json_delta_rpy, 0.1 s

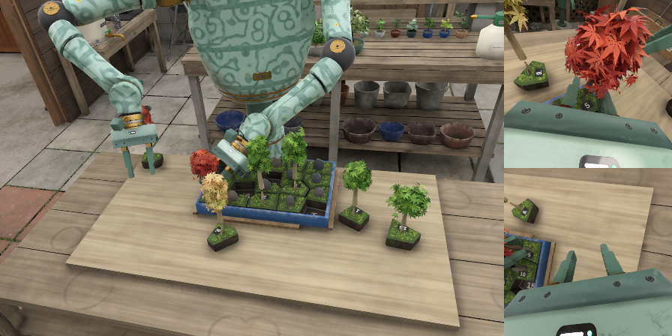R 406 -381 148, 50 0 -86, 0 -100 0, 46. L 457 -213 109, 39 -79 -47, -89 -46 4, 30. Base. Camera 1291 -157 794, -79 6 -62, 15 98 -9

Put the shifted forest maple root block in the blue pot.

{"right": {"position": {"x": 11.1, "y": 5.8, "z": -4.2}, "rotation": {"roll": 0.3, "pitch": -1.7, "yaw": 3.8}, "grip": 0.31}, "left": {"position": {"x": -4.5, "y": 9.7, "z": 4.0}}}
